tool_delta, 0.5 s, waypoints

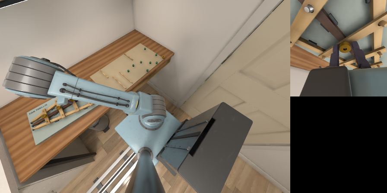R -515 612 287, -1 100 0, 22 0 -98, 31. Base. Camera 1546, 0 90 44, 100 0 0

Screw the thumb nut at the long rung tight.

R486508500500500367500 B500500500
